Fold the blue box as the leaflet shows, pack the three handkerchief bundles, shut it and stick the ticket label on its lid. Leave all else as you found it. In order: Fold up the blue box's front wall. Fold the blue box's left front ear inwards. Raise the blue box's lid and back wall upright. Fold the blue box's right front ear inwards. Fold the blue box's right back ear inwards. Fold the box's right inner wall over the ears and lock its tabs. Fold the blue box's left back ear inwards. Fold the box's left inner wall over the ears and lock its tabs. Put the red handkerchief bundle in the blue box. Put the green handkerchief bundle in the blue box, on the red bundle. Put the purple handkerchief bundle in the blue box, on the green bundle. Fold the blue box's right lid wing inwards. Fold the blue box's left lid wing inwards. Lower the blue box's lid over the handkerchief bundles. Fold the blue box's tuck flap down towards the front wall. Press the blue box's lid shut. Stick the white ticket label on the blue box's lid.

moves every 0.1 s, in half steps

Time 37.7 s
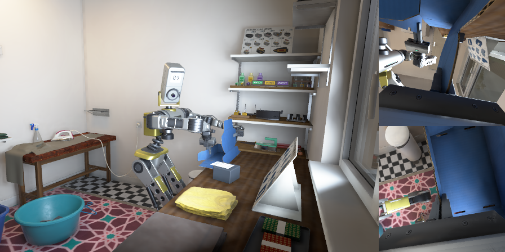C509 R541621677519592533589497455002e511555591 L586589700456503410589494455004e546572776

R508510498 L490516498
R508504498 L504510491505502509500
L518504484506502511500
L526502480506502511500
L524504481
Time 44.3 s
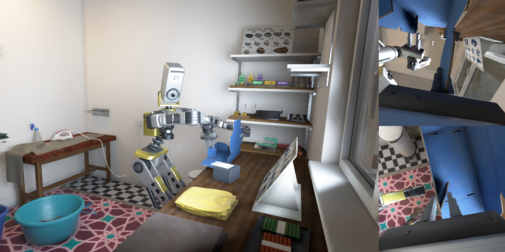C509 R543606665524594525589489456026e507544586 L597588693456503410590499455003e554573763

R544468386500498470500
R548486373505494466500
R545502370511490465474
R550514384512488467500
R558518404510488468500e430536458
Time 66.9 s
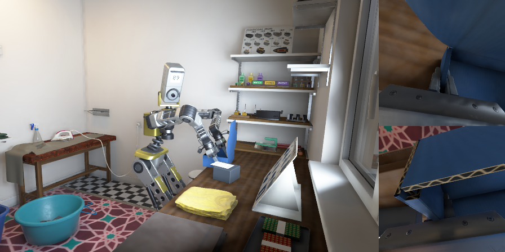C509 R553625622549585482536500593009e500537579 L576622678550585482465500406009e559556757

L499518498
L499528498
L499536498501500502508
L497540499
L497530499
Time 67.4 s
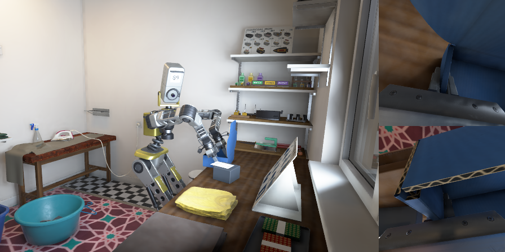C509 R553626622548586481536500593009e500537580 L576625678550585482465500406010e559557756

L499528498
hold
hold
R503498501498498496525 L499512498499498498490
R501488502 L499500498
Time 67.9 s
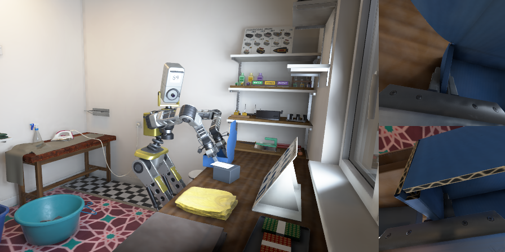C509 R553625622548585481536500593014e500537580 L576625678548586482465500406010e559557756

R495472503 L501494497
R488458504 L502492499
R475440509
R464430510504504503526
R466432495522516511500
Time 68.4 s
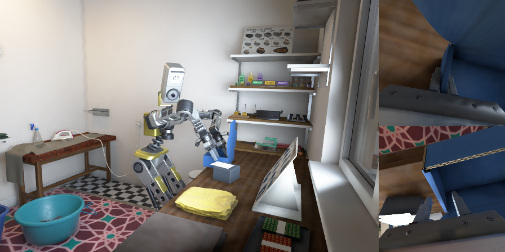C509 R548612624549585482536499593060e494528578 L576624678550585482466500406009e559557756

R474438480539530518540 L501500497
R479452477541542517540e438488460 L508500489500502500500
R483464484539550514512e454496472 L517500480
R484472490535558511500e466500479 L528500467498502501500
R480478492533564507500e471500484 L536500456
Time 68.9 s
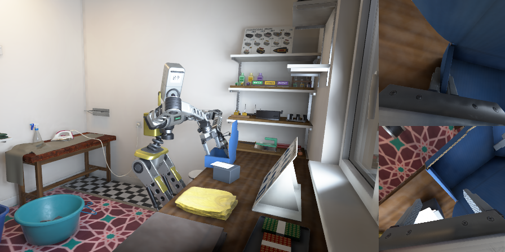C509 R541599619533594498572476565102e479526568 L579624674549585482464500407009e561557752

R479482495531570507500e472496485 L539500450499502498500
R479484495530572505500 L541500449499504498500
R483484498527572504500 L538500455
R486486499525572505500 L529500465500502500500
R489486501523568506500 L518500479
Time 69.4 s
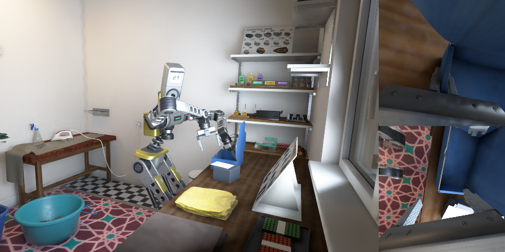C509 R537595618529596502595471504102e473525565 L589625662549585481462500407009e563557741

R495486503522566507500e496488505 L509498491499502498521
R502488504520570508500e503482510 L501494497
R505488504521574509500e506482511 L498488501
R505488506523580508500 L489474506
R506488508520582508500 L478456509
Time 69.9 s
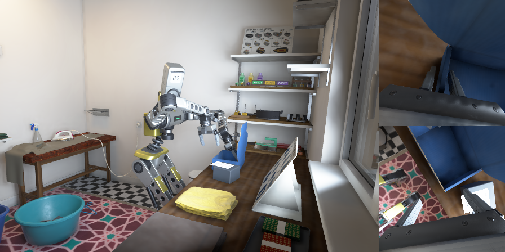C509 R536591620524597504571485431102e474521568 L590621660549585480461500408030e563556741

R509490509518578509500 L469436514497498504500
R509492509517570507500e510484515 L464422521496496509514
R505494506514552504500e504486512 L471424535489492522500
R502494504508532503500 L479432550480486531500
R501498502503516501500 L475448568481482528500
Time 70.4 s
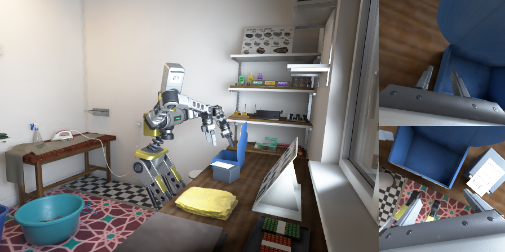C509 R538588621521598504522500402102e476518571 L582602668538589474469486406044e560548755

L464464582487482518500e457488590
R500500500 L457474590492484511500e448496595
L454478594493486508500e438508593
L459484585495488507500
L467490567498490505500
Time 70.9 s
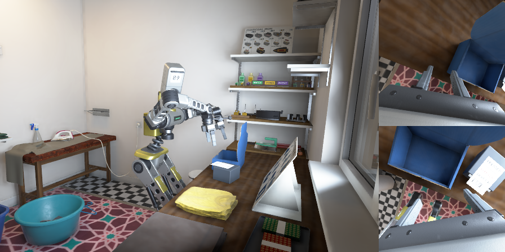C509 R538588621521598504520500402102e476517571 L570594692532590471484475405044e545549780

L483494536499494503500
L495498512
hold
hold
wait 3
R498500501
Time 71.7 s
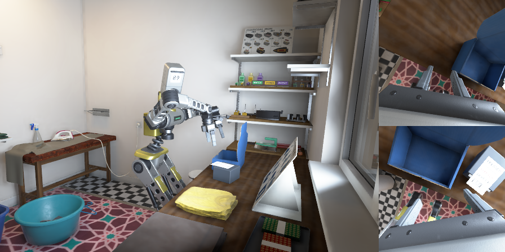C509 R538588621521598504520499402102e476517571 L568593697532590471487474404044e541549784

hold
hold
hold
B500500501
B500500505
B500500511
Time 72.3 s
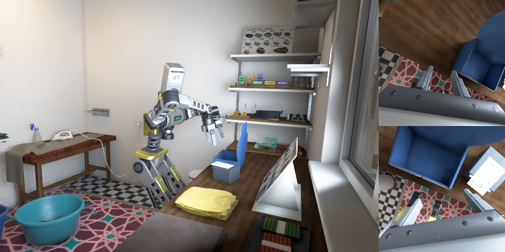C509 R539588622521598504521500402102e476517571 L568593698532590472488474404044e540549784

B500500518
B500500523
B500500529
B500500534
L499500503 B500500540
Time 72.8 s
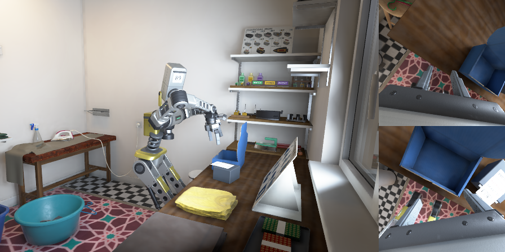C509 R545588632520598506532499405102e487517574 L566593710535590475499474403044e530549792

R501500502 B500500545
B500500549
B500500554
B500500559
B500500563
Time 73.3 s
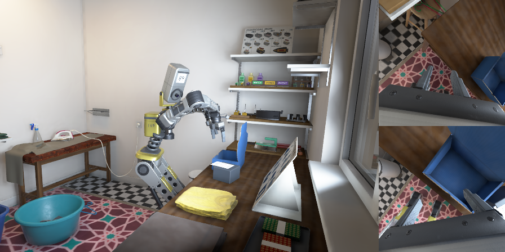C509 R554588651519598510551499414102e509517582 L558593733539590483519474405044e506550805

B500500566
B500500570
B500500573
B500500575
R500500500501498502500 B500500577
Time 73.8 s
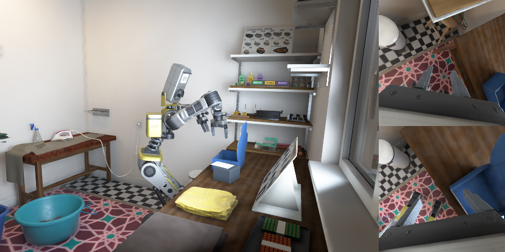C509 R559588677515598515571499429102e534517601 L542593756542590493542474413044e471550814

B500500580
R501500502500500500500 B500500582
L498500501 B500500582
B500500583
L500500500 B500500583
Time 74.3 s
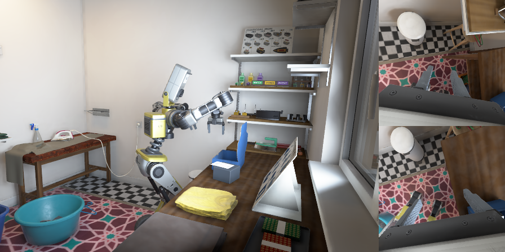C509 R555588713509598519591500458102e557518629 L512593782542590508569474433044e430550812

B500500583
B500500582
B500500581
B500500580
B500500578
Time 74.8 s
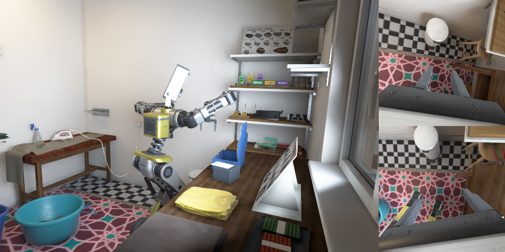C509 R541588742502598521599500489102e569518664 L478593794537590521587474458044e391550797

B500500576
B500500573
B500500570
B500500566
B500500563
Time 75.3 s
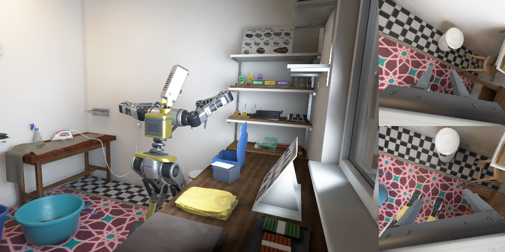C509 R522588763497598520599500516102e570518696 L448593796530590530595474483044e362550774

R502500499 B500500559
B500500554
B500500549
B500500545
L503500501 B500500540
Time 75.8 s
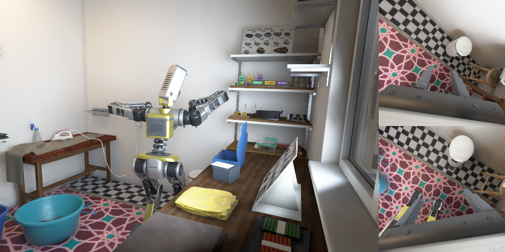C509 R507588773493598520594500534102e565518719 L428593792524590535597474500044e345550753

B500500535
R502500499 B500500529
B500500523
B500500517
B500500512
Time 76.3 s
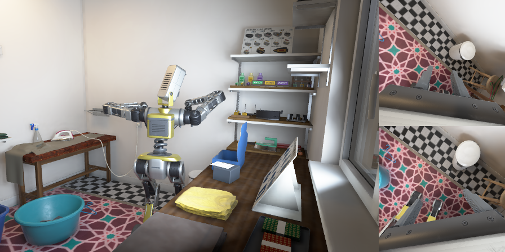C509 R497588778491598519590500544102e561518730 L417593789520590538596474510044e339550741

hold
B497500501
B491500500
B482500500
B473500500
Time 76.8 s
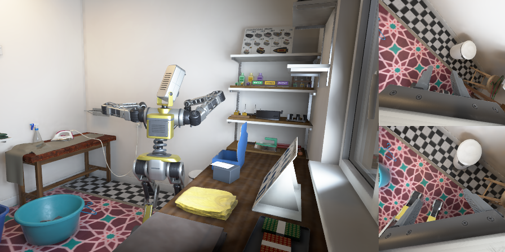C509 R495589773491598519590500544102e560518727 L415594783520591538596474511044e338550736

R501498497 B464500501
B457500501
B450500500
B445500500
B440500500
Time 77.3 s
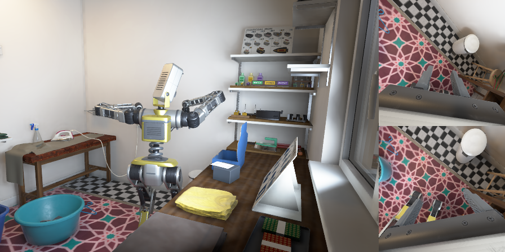C509 R491588746491598519589500545102e556518702 L411593757520590538596474511044e334550712

B437500500
B434500500
B433500501
B433500501
B434500500
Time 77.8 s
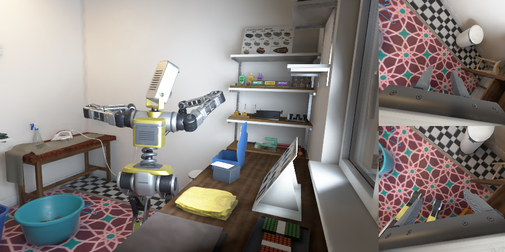C509 R485588710491598519589500545102e551518666 L405593720520590538596474512044e328550675

B436500500
B439500500
B444500500
B450500500
B457500501
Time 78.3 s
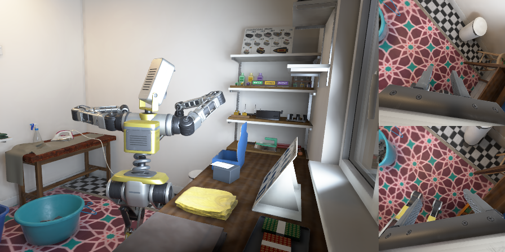C509 R481588678491598519589500545102e546518633 L400593688520590538596474512044e323550642

B464500501
B472500500
B481500500
B490500500
L501502502 B497500498
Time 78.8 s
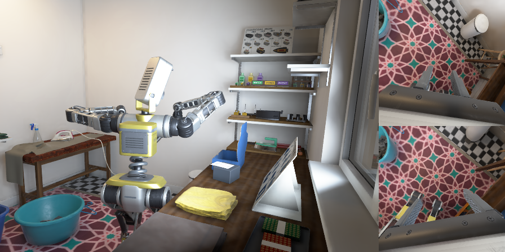C509 R479588667491598519589500545102e543518620 L398593677520590538596474512044e321550629

B500500493
B501500486
B500500478
R500500500500502500500 B499500469
L503500501 B499500462
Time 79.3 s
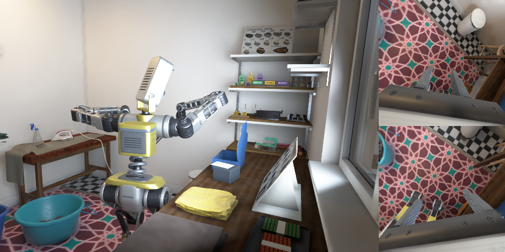C509 R487588664492598520593500536102e546518613 L407593680523590536597474504044e325550637

R502500499 B500500455
B500500449
B500500443
B500500437
B500500432
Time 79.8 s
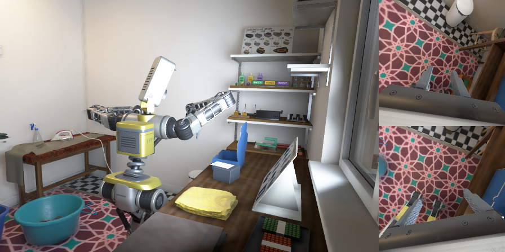C509 R503588653496598521598500518102e552518590 L429593685529590531595474485044e341549659

B500500428
B500500425
B500500423
B500500421
R501500497 B500500419
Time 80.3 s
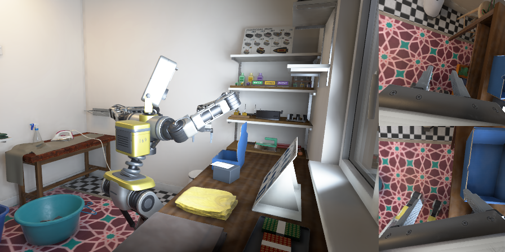C509 R526588628503598521599500485102e553518556 L465594682538591520586474455044e371549684

L502498499 B500500419
R500500500 B500500420
L500500500 B500500422
B500500424
B500500427
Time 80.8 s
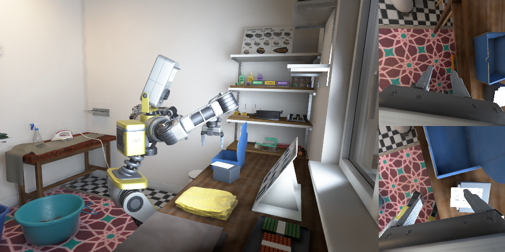C509 R539588599509598519590500456102e542518522 L497593669542591508568474432044e408549700

B500500430
B500500435
B500500440
L498500501 B500500446
B500500453
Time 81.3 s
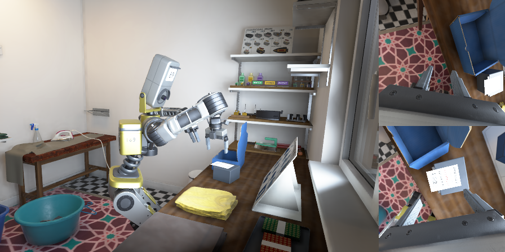C509 R542588575513598516577500436102e527518498 L518593653542591498550474417044e440549704

B500500459
B500500466
R501500502 B500500474
B500500482
L499500503 B500500490
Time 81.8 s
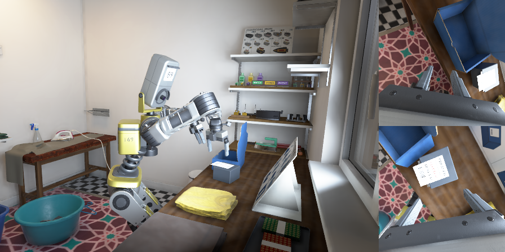C509 R542588565515598515570500429102e517518489 L526593644542590493541474413044e455549703

R499500503
hold
R500500500
hold
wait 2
R514506466502522495500
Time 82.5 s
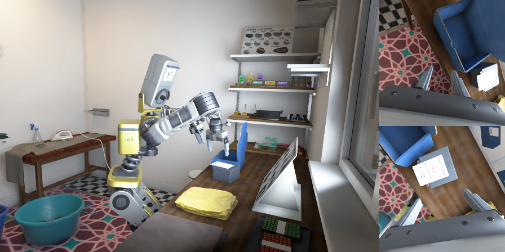C509 R542588565515598515570500429102e517518488 L526593644542590493541474413044e456550703

R528512429504544486500
R535514403506560481500
R539516389505570479500e462536423
R542518378504576478500e466566418
R544522368504578478500e463580420
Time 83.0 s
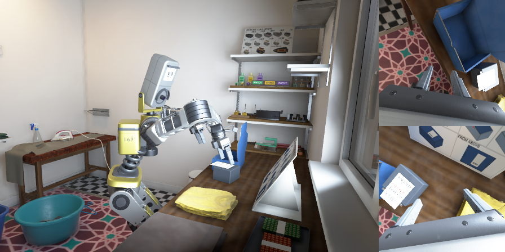C509 R551593538537593503519496402102e507527469 L526593644542590493541474413044e456550703

R539520364506578481500
R533516365504574486500e451562442
R524514365503568492500
R517514365503564496500
R509510362500564500500
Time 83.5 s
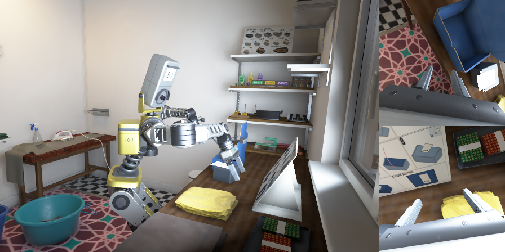C509 R559597504543588481458501409102e494544454 L526593644542590493541474413044e456550703

R502510361498564501500
R499508360498564501500
R499508360497562504500
R502510366497562504500
R504512374498562501500
